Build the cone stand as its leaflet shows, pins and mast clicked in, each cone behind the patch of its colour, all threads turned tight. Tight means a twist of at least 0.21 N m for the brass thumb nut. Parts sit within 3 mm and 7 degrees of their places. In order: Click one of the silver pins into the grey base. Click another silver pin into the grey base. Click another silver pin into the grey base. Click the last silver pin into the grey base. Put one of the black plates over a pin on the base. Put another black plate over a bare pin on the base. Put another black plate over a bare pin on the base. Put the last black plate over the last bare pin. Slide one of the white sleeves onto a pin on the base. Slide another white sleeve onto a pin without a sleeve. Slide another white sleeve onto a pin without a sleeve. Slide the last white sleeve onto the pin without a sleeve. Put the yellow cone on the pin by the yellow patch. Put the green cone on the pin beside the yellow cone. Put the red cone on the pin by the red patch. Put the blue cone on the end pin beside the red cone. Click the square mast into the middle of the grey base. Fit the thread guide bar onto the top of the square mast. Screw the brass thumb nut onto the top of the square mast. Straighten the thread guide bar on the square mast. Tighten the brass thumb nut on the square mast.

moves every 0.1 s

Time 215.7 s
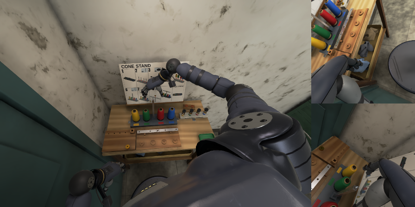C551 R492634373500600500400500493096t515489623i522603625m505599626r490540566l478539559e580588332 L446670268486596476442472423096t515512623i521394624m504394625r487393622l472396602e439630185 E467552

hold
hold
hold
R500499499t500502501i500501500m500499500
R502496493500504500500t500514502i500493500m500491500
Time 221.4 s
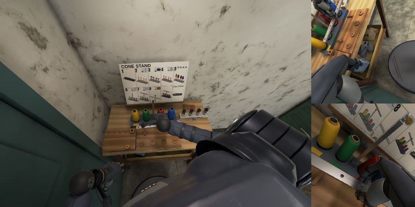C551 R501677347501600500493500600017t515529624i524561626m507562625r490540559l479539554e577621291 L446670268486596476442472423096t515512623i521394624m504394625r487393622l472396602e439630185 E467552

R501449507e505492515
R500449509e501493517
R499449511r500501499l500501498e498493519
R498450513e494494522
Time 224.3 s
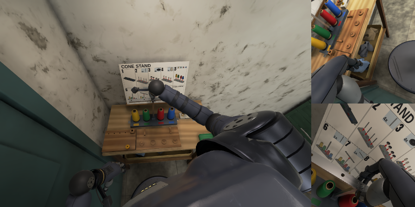C551 R492640373501600500492500600017t515530624i524561626m506562625r490543556l478542551e563616315 L446670268486596476442472423096t515512623i521394624m504394625r487393622l472396602e439630185 E467552

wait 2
R499501500t501508498i499495499m500497499
Rt500499500i500499500m500499500
Rt500499500i500502500m500502500
R500498499t500498500i500503500m500503500
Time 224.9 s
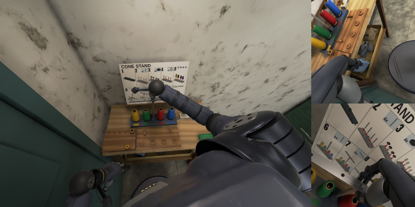C551 R491640373501600500492500600020t515528624i524563626m506563625r490543556l478542551e563616315 L446670268486596476442472423096t515512623i521394624m504394625r487393622l472396602e439630185 E467552

R500488499t500497500i500504500m500504500
R500476499t500493500i500510499m500507500r500499502l500499501
R498472495500496500500t500492500i500510499m500509500r500499504l501498505
R494476488500492500500l500499503
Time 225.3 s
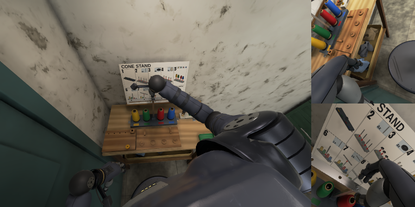C551 R491632372501600500490500599035t515522624i524572625m506571625r490542558l478541553e563614317 L446670268486596476442472423096t515512623i521394624m504394625r487393622l472396602e439630185 E467552

R488490476500488499500r500499506l501498503
R482504465500484499500t500499500l501498503e504502496
R479516461500482499500r500499505
R479521463501481499500i500499500r500500502
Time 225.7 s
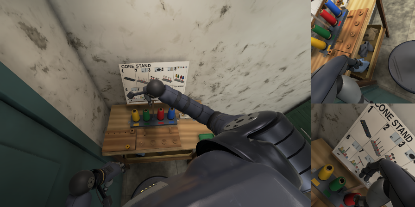C551 R485632359502600501469500595041t515519624i524575625m506574625r490540564l479538557e564615316 L446670268486596476442472423096t515512623i521394624m504394625r487393622l472396602e439630185 E467552

R479524466501481499500r500500502l500500501
R480525469500482499500l500500501
R481526471500482499500
R481527472500481499500l500501501
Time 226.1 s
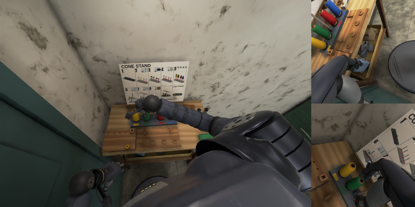C551 R477641347504600503447500585041t515519624i524574625m506574625r490540566l479538558e565617311 L446670268486596476442472423096t515512623i521394624m504394625r487393622l472396602e439630185 E467552

R481527474501481499500
R481527475501481499500
R482528476501481499500
R481529477501482500500
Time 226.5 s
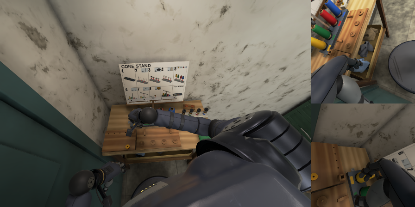C551 R468655335505600506423500563041t515519624i524574625m506574625r490540566l479539559e564619309 L446670268486596476442472423096t515512623i521394624m504394625r487393622l472396602e439630185 E467552

R480530477501482500500
R480531478501481500500
R479533479501481500500
R478535479500482500500
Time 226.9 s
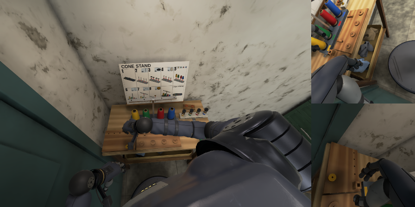C551 R459668325504600508408500540041t515519624i524574625m506574625r490540566l479539559e560621308 L446670268486596476442472423096t515512623i521394624m504394625r487393622l472396602e439630185 E467552

R477539480501482500500
R478541483501483500500e479502503
R484537488501485500500
R490529494501489500500
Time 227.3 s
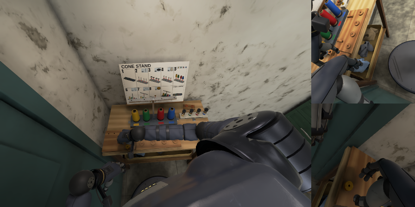C551 R450683319502599510402500518041t515519624i524574625m506574625r490540566l479539559e552622309 L446670268486596476442472423096t515512623i521394624m504394625r487393622l472396602e439630185 E467552

R495517497500494500500
hold
R500500500500500501500
hold
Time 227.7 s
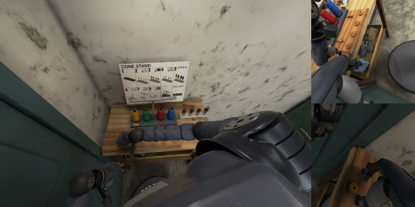C551 R448690317501599511401500510041t515519624i524574625m506574625r490540566l479539559e550622309 L446670268486596476442472423096t515512623i521394624m504394625r487393622l472396602e439630185 E467552

hold
R501503498t500504500i500496500m500496500
R501507497i500498500m500498500r500500499
R501512497t501509499i499496500m500496499r500500498l500500499
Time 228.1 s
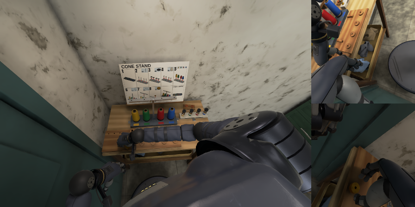C551 R449691317501599511401500510035t515521624i524571625m506572625r490540566l479539559e550623308 L446670268486596476442472423096t515512623i521394624m504394625r487393622l472396602e439630185 E467552

R501515499t500501500i500499500m500499500r499500500l500500501
R500513499t500505499i500496499m500496499r500500499l501500500
R500509500t500498500i500499500m500499500r500500501l501500501
R500505500
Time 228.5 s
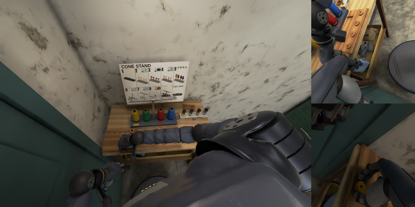C551 R449696316501599511401500510028t515526624i524568625m506569625r490540565l479539559e549624307 L446670268486596476442472423096t515512623i521394624m504394625r487393622l472396602e439630185 E467552

Ri500501501
Ri500501500
hold
Ri500501500
Ri500501500
hold
R500501500
hold
Ri501501501
hold
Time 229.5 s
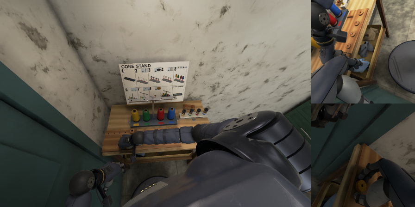C551 R449697316501599511401499510031t515524624i524570625m506569625r490540566l479539560e548624307 L446670268486596476442472423096t515512623i521394624m504394625r487393622l472396602e439630185 E467552

hold
Rt500504500i500495500m500496500
Ri500494500
Ri500493499m500496500
Rt500503500i500493499m500496500
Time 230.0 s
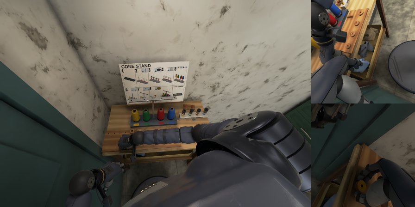C551 R449697316500599511401499510024t515527624i524566626m506566625r490540566l479539560e548624307 L446670268486596476442472423096t515512623i521394624m504394625r487393622l472396602e439630185 E467552

Rt500499500i500498499m500496500
Rt500501500i499497500m500500499
Rt500506499i499497499m500499499r500500498l500500498
Rt501509498i499496499m500498499r500500497
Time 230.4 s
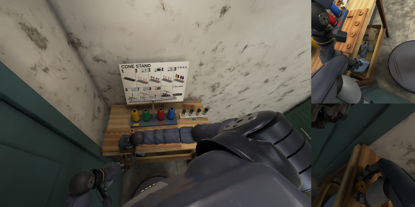C551 R449697316500599511401499510022t515527624i524564626m506565625r490540565l479539559e548624307 L446670268486596476442472423096t515512623i521394624m504394625r487393622l472396602e439630185 E467552

R501496501t501510498i499494499m500496499r500500497l500500497
R502485501t501510498i499493499m500495499r500500497
R504471503i499493498m500494498r500500497l501501497
R508458507t501511497r500500497
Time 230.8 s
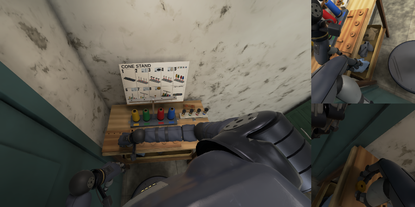C551 R450690317501599511401500510021t515528624i524563626m506564625r490540562l479539556e551623308 L446670268486596476442472423096t515512623i521394624m504394625r487393622l472396602e439630185 E467552

R513452512r500500497l501501498
R517451516r500500497l500500498
R520453519500498499500
R521455523500495499500r500501498l500500498
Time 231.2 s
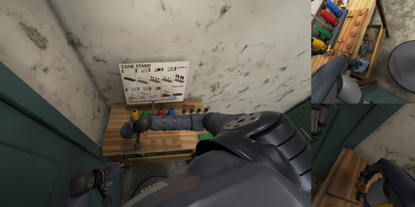C551 R458668324501599511400500508021t515528624i524563625m506564625r490540558l479540553e560615317 L446670268486596476442472423096t515512623i521394624m504394625r487393622l472396602e439630185 E467552

R522457526499493500500
R523459528499491500500
R524461531500489500500r499501499l500501499
R525464533500487500500
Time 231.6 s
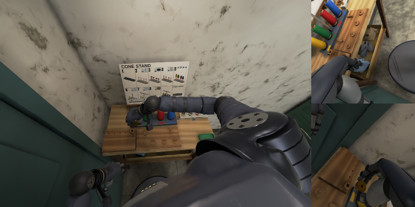C551 R467652335499599511400500496021t515528624i524563625m506564625r490541557l479540552e570601328 L446670268486596476442472423096t515512623i521394624m504394625r487393622l472396602e439630185 E467552

R526467535499485499500
R526469537499484499500r500501499l500501500
R526471539499483500500
R527474540499481500500
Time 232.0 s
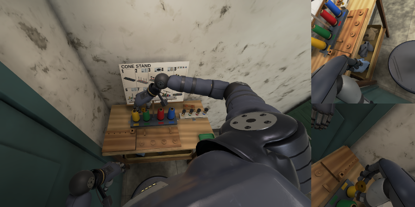C551 R479637353497599510405500470021t515528624i524563625m506564625r490542556l478542551e578586334 L446670268486596476442472423096t515512623i521394624m504394625r487393622l472396602e439630185 E467552

R527478541500481500500
R527482542500482500500
R523490537499485500500
R517500528499488500500
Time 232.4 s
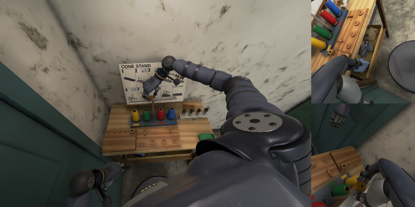C551 R490631369494600508415499448021t515528624i524563625m506564625r490542556l478542551e577582337 L446670268486596476442472423096t515512623i521394624m504394625r487393622l472396602e439630185 E467552

R510505517500493500500
R504503507
R501500501501499499500
hold
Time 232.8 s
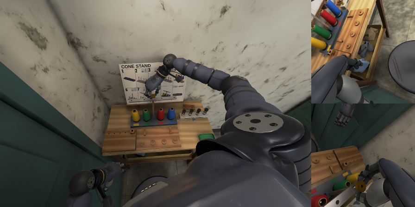C551 R492632373494599508417500444021t515528624i524563625m506564625r490542556l478542551e575582337 L446670268486596476442472423096t515512623i521394624m504394625r487393622l472396602e439630185 E467552

hold
R499502500
R500504500
R500506499
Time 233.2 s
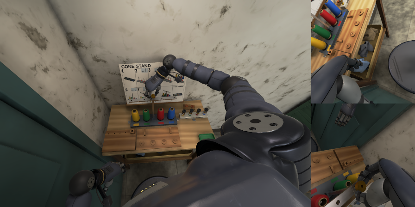C551 R492634372495599509417500444021t515528624i524563625m506564625r490542556l478542551e575582337 L446670268486596476442472423096t515512623i521394624m504394625r487393622l472396602e439630185 E467552

R500507499
R500507499
R500505500
R500502500
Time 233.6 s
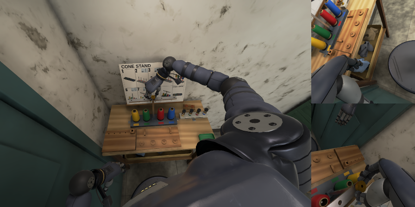C551 R492636373494599509417500444021t515528624i524563625m506563625r490542556l478542551e574583337 L446670268486596476442472423096t515512623i521394624m504394625r487393622l472396602e439630185 E467552

hold
hold
R500501500499513501500t501514496r500501500
R500501500498527502500t501515496i499493498
R501501500498537503500e528491488
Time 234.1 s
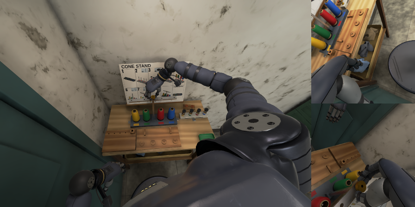C551 R492636372495600508411499455020t515528624i524563625m506563624r490543556l478542551e579583335 L446670268486596476442472423096t515512623i521394624m504394625r487393622l472396602e439630185 E467552

R501502500498542504500
R500502500498543504500m499494498
R500502499498541504500m499493498e518500487
R499502499498540504500e510516484
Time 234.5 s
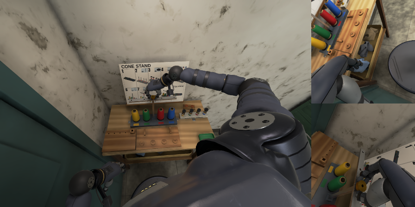C551 R492636373495600509402493520020t513529624i524563625m506564625r490543556l478542551e588579330 L446670268486596476442472423096t515512623i521394624m504394625r487393622l472396602e439630186 E467552

R499501499498542504500e501534479
R499501500497545504500t504513497e492546476
R500501501497549504500
R500501500498552504500
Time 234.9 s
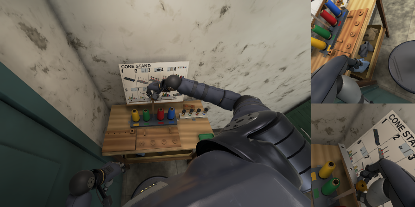C551 R492636372495600507434491575020t514529624i524563626m506565625r490543556l478542551e585596322 L446670268486596476442472423096t515512623i521394624m504394625r487393622l472396602e439630185 E467552

R500501500498554504500
R500501501498554505500
R500501500498549504500
R500501500498541503500
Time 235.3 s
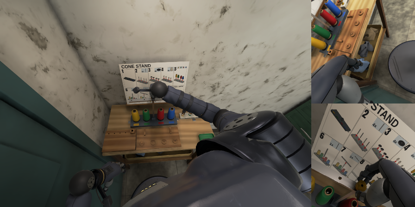C551 R492636373494599508504492600020t515529624i524564626m506564625r490543556l478542551e568612317 L446670268486596476442472423096t515512623i521394624m504394625r487393622l472396602e439630185 E467552

R500501500499527501500
R500501500500512500500
hold
hold
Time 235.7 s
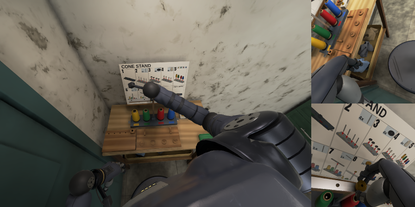C551 R492636373494599509528493596020t515529624i524564626m506564625r490543556l478542551e560616317 L446670268486596476442472423096t515512623i521394624m504394625r487393622l472396602e439630185 E467552

Rt503512497m500494498
R501499505t501506499i499496499m500497499
R502498510t499500500i500501500m500501500
R499498512t500499500i500502500m500502500
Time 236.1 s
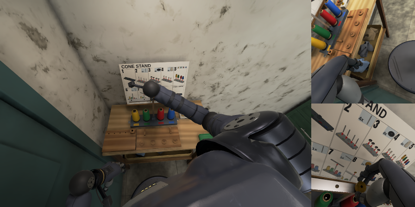C551 R492635374495599508527493596023t514525625i524562625m506563625r490543556l478542551e559615318 L446670268486596476442472423096t515512623i521394624m504394625r487393622l472396602e439630186 E467552

R495499512t500501499i500505500m500505500
R494500512t502503499i500505500m500505500
R497500513t502503499i500507500m500505500r500498502l500499502
R501500513t502505499i500505500r500499503
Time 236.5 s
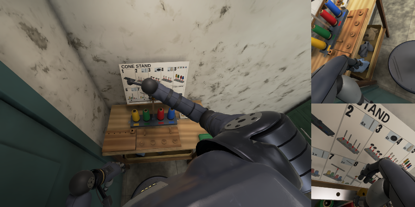C551 R490635377495600508528493596036t514517625i524568625m506568625r490543556l478542551e556615319 L446670268486596476442472423096t515512623i521394624m504394625r487393622l472396602e439630185 E467552

R505500512t501507499r500498507l501498505
R509500510t499509499m501501501l500499504
R512500508t497510499r500500504l500500503
R514500504500500500500t494510499r500500502l500500502
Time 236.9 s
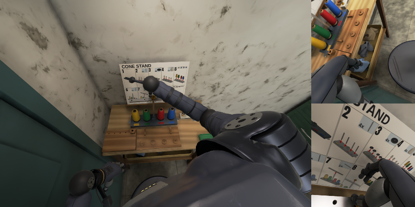C551 R491635381494599509528493596039t521518625i524572625m506571625r490541563l478540556e558614320 L446670268486596476442472423096t515512623i521394624m504394625r487393622l472396602e440630185 E467552

R515500500t491508499r500500502
R514500495t488506499e514497499
R513500491t486501499i500499500l500500501
R507501487t487494500r500499501
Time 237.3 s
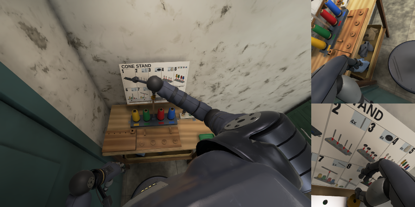C551 R496635381494599509528493596024t519533622i524572625m507571626r490541565l478540558e563613318 L446670268486596476442472423096t515512623i521394624m504394625r487393622l472396602e440630185 E467552

R501501486t491490501
R495501489t495489502
R490500492t502493502l501499501
R489500495t506497501
